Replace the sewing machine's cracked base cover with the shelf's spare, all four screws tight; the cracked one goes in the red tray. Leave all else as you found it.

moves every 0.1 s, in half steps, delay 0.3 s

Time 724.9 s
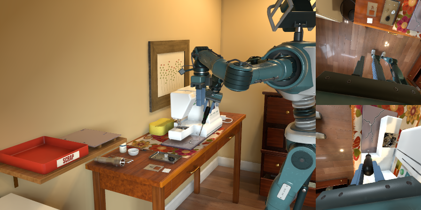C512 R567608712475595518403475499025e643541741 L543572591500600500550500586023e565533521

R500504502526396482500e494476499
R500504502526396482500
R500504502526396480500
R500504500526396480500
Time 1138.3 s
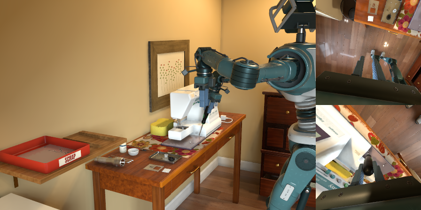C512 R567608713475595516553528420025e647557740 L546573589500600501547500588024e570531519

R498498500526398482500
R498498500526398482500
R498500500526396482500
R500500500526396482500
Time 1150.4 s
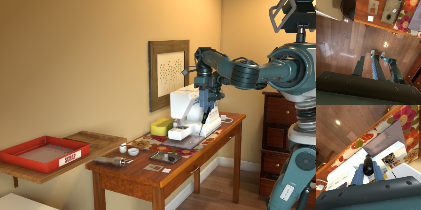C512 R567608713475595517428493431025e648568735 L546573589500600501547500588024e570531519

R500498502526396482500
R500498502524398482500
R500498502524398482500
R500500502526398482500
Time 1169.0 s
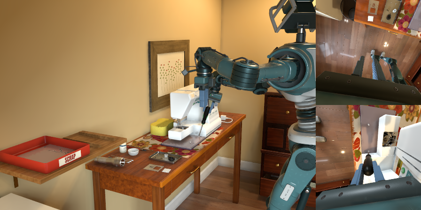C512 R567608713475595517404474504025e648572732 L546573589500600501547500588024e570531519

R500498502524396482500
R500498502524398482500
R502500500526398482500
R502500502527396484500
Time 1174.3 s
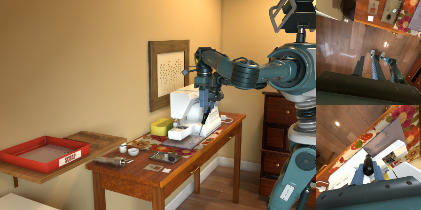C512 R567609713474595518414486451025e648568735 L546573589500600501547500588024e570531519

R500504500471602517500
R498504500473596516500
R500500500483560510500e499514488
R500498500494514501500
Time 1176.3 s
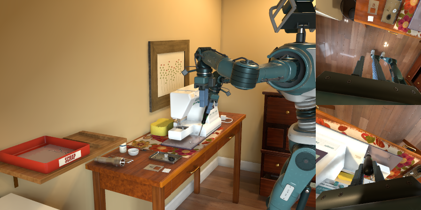C512 R567608713475595517527524407025e647557739 L546573589500600501547500588024e570531519

R498500500526398482500
R498498500526396482500
R500498500526396482500
R500498500526398482500
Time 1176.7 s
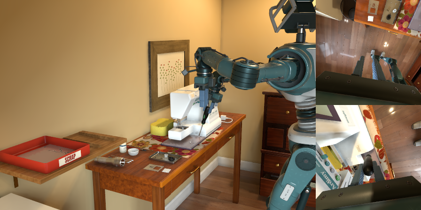C512 R567608714475595517581531449025e647553740 L546573589500600501547500588024e570531519

R498498500526398482500
R498500498526396482500
R498500498526396482500
R498498498526398482500
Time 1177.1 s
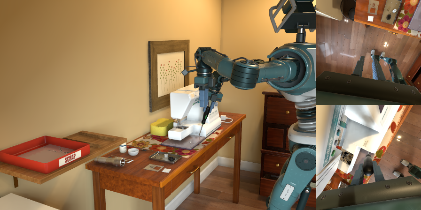C512 R567608714475595517591518536025e645547741 L546573589500600501547500588024e570531519

R500498498526398482500
R500498498526396482500
R500500498528396481500
R500500500527404484500
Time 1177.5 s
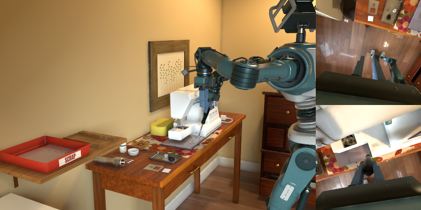C512 R567608713475595517549498587025e644543741 L546573589500600501547500588024e570531519

R500500500515440489500
R500500500506480495500
hold
hold
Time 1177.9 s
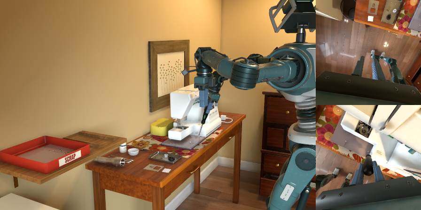C512 R567608713475595517476477594025e643539741 L546573589500600501547500588024e570531519

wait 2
R500502502
R500506502
hold
R500504500
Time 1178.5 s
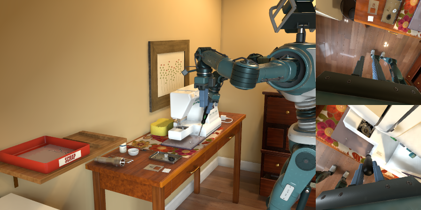C512 R567608713475595517475476594025e643539741 L546573589500600501547500588024e570531519

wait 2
R500504500489542507500
R500504502477586516500
R502504502472602519500
R502504502472602519500
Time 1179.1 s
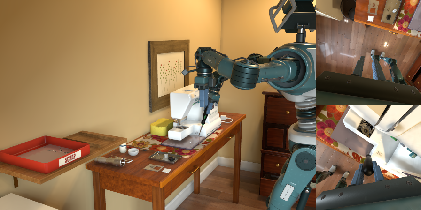C512 R567609713474595517479477595025e643540741 L546573589500600501547500588024e570531519

R500504500472604519500e504516500
R500504500472604519500
R502504500472604519500
R502504500472602519500
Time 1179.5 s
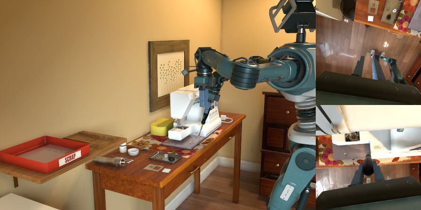C512 R567609713474595517543495590025e644543741 L546573589500600501547500588024e570531519

R502504500472602519500
R502504500471604517500
R502504500472604519500
R502504500472602519500
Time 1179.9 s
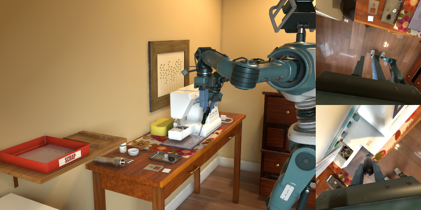C512 R567609714474595518593519533025e645547741 L546573589500600501547500588024e570531519

R502504498472602519500
R500504498471602517500
R500504498471602517500
R500504498472604519500
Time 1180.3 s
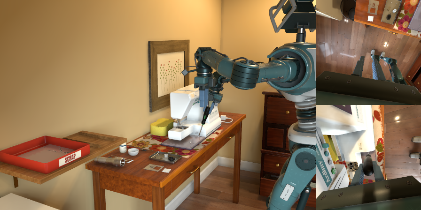C512 R567609714474595518578531446025e647554740 L546573589500600501547500588024e570531519

R500504498472604519500
R500504498472602519500
R500504498472602519500
R500504498472602519500
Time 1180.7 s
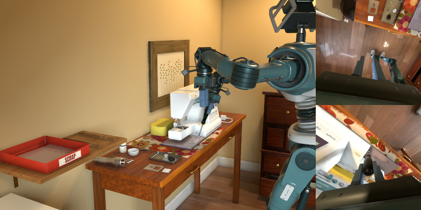C512 R567609713474595518522524405025e647558739 L546573589500600501547500588024e570531519

R498504498471602517500
R498504498471602517500e499526486
R498504498472604519500
R500504498474604518500
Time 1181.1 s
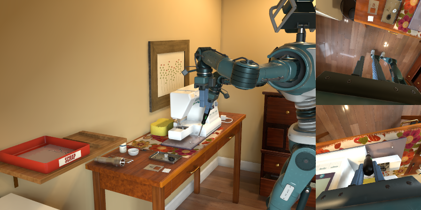C512 R567609713474595517439498421025e648566736 L546573589500600501547500588024e570531519

R498504498471602517500
R498504500471602517500
R498504498471602517500
R500504500473596516500
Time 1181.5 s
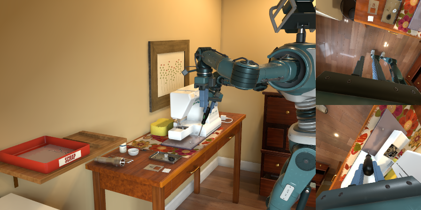C512 R567609713474595518404476489025e649573732 L546573589500600501547500588024e570531519

R500500500483560510500
R500496500494514501500
R502496498509460491500
R502498498521418484500
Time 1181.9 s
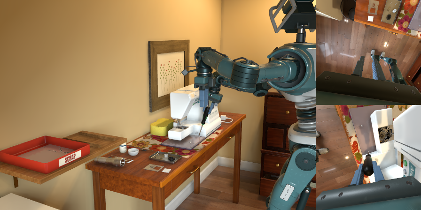C512 R567609713474595518425468558025e649579727 L546573589500600501547500588024e570531519

R502498500524400482500
R502500500526398482500
R502500500526398482500
R500500500526398482500
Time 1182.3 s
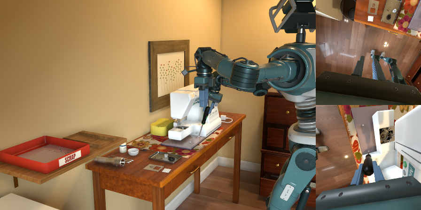C512 R567608713475595517407471524025e648574731 L546573589500600501547500588024e570531519

R500500500526396482500
R502500502526396482500
R502498502526398482500
R500498500526398482500
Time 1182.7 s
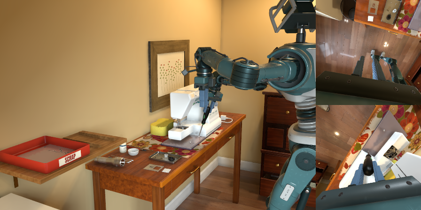C512 R567608713475595517416487447025e648567735 L546573589500600501547500588024e570531519

R500498500526398482500
R500498502524396482500
R500498502526396482500
R500500502527398484500
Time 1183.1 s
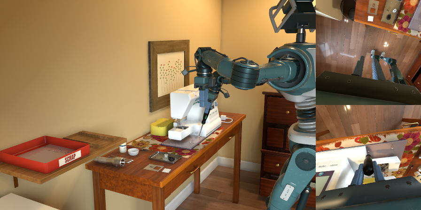C512 R567608713475595517478512403025e647560738 L546573589500600501547500588024e570531519

R500500502526398482500
R498498502526396482500
R498498500526396482500
R498498500526398482500
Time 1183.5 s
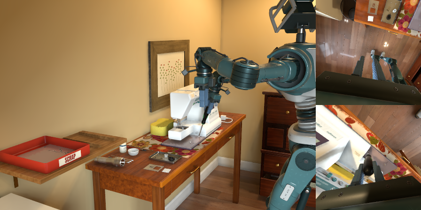C512 R567608713474595517545527415025e647556740 L546573589500600501547500588024e570531519

R498498500526398482500
R498498500526396482500
R500500500526396482500
R500500500526398482500
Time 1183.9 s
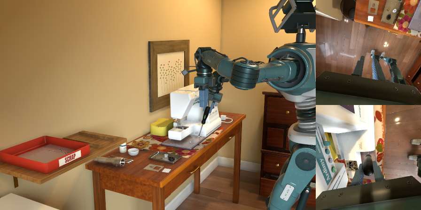C512 R567608714475595517595528487025e646549741 L546573589500600501547500588024e570531519

R498500500526398482500
R498500498526398482500
R500498498526396482500
R500498498528396481500
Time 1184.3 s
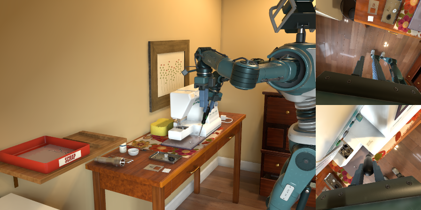C512 R567608714474595517578510562025e645545741 L546573589500600501547500588024e570531519

R500500498528398481500
R500500498524404482500
R498502500515440489500
R498506502
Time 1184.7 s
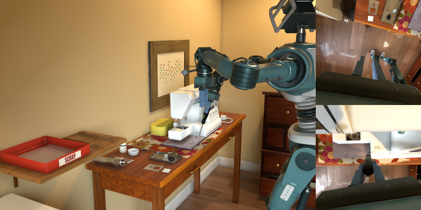C512 R567608713475595517511485598025e643540741 L546573589500600501547500588024e570531519

R500506502
R500504500500500500500
hold
hold
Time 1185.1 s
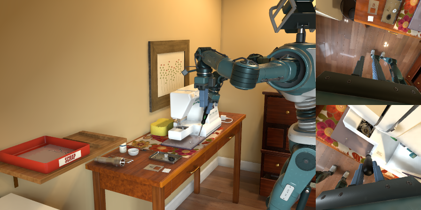C512 R566609713475595517475477594025e643539741 L546573589500600501547500588024e570531519

R500504500489544507500
R502504500477586516500
R502504502474602518500e506516501
R502504502472604519500
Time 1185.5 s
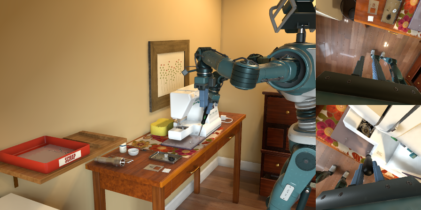C512 R566609713475595517478477595025e643539741 L546573589500600501547500588024e570531519

R502504502472606519500
R502504502472604519500
R502504502472604519500
R502504500472604519500
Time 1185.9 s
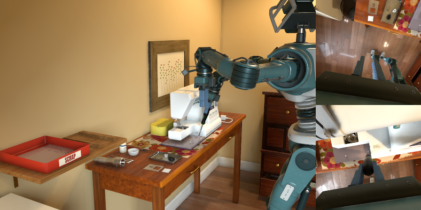C512 R567609713474595518560501580025e644544741 L546573589500600501547500588024e570531519

R502504500472604519500
R502504500472604519500
R502504500472604519500
R502504500472604519500
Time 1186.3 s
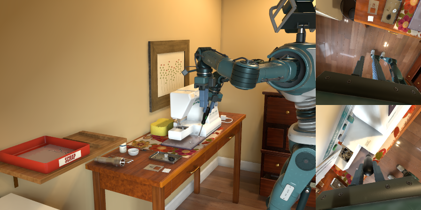C512 R567609714474595518596524513025e646549741 L546573589500600501547500588024e570531519

R502504498472604519500
R500504498472602519500
R500504498472602519500
R500504498472604519500
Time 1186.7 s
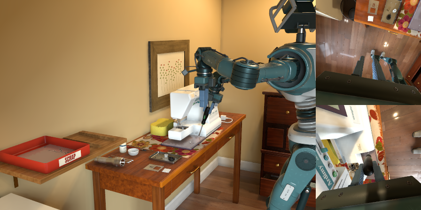C512 R567609714474595518572531438025e647554740 L546573589500600501547500588024e570531519

R500504498472604519500
R500504498472602519500e503524492
R500504498472602519500
R500504498472604519500
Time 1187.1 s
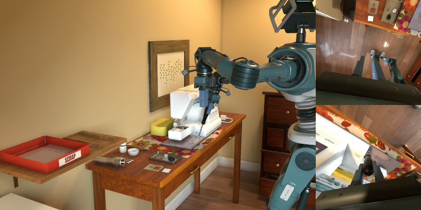C512 R567609713474595518512522403025e647559739 L546573589500600501547500588024e570531519

R498504498472604519500
R498504498472602519500
R498504500472602519500
R498504498472602519500
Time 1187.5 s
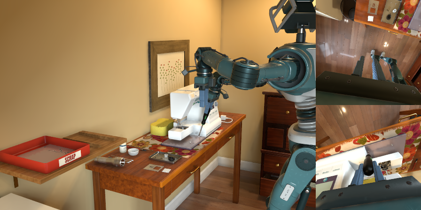C512 R567609713474595518438498421025e648564737 L546573589500600501547500588024e570531519

R498504500471604517500
R498504500471604517500
R500504500472602519500
R500504500473596516500
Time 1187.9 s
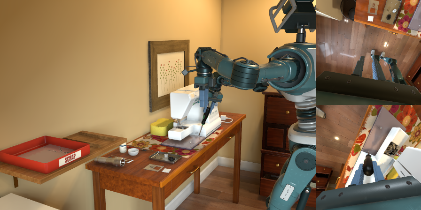C512 R567609713474595518403474499025e648573732 L546573589500600501547500588024e570531519

R500500500483560510500
R500498500494514501500
R502496500509460491500
R502498498521418484500
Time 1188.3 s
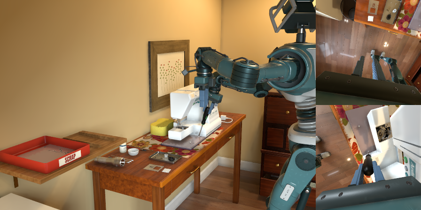C512 R567609713474595518425469559025e649579728 L546573589500600501547500588024e570531519

R502498498524400482500
R502500500526398482500
R502500500526396482500
R500498500526396482500
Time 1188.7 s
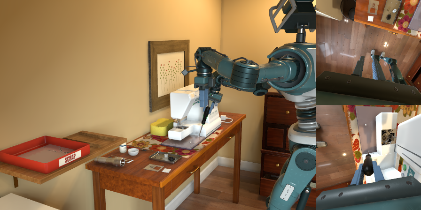C512 R567608713474595517407471524025e648576729 L546573589500600501547500588024e570531519

R500498500524398482500
R502500502526398482500
R502500502526398482500
R500500502526398482500
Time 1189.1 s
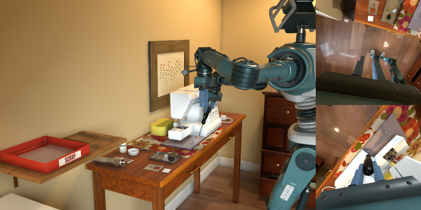C512 R567608713475595517422490439025e648567735 L546573589500600501547500588024e570531519

R500498502526396482500
R500498502527396484500
R500500502527398484500
R500500502526398482500
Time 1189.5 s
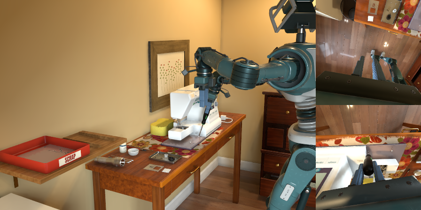C512 R567608713475595517487514402025e648561738 L546573589500600501547500588024e570531519

R498498502526396482500
R498498500526396482500
R498498500526398482500
R500500500526398482500
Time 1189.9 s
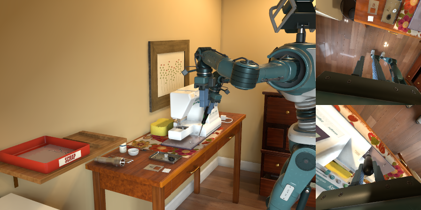C512 R567608713475595517553528420025e647556740 L546573589500600501547500588024e570531519

R498500500526396482500
R498498500526396482500
R498498500526398482500
R500500500528398481500
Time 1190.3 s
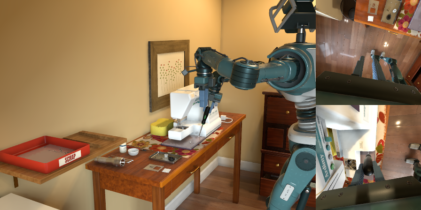C512 R567608714475595517597526497025e646550741 L546573589500600501547500588024e570531519

R498498500527396484500
R500498498526396482500
R500500498526398482500
R498500498526398482500
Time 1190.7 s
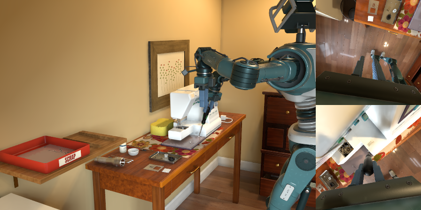C512 R567608714474595517571507570025e645545741 L546573589500600501547500588024e570531519

R500500498526398482500
R500500500526404482500
R500504500517440488500
R498506500506478497500
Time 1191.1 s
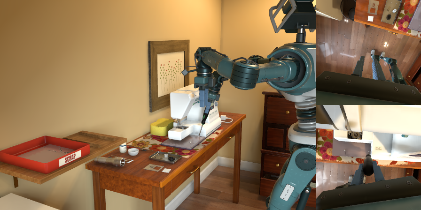C512 R567608713475595517502483599025e644540741 L546573589500600501547500588024e570531519

hold
R500504502
hold
hold
